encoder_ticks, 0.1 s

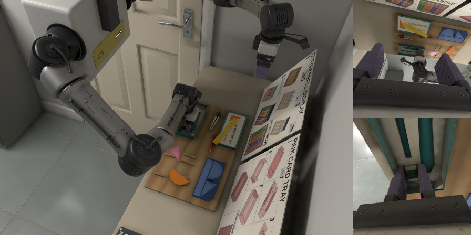R joints 59 19 -96 107 57 -85 2, 366 -1 31, 0 0 -100, 100 0 0, 23. L joints 88 19 -73 76 84 -105 56, 606 84 350, 0 0 -100, 0 -100 0, 94. Torso joints 404. Base. Camera 663 -805 1048, -25 61 -75, 93 37 -1
2716,2259,961,3270,2696,1081,2068,23,3052,2263,1216,2911,3007,849,2684,94,404,0,0,2048

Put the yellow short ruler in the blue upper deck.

2736,2261,966,3287,2716,1069,2078,23,3052,2263,1216,2911,3007,849,2684,94,404,0,0,2048
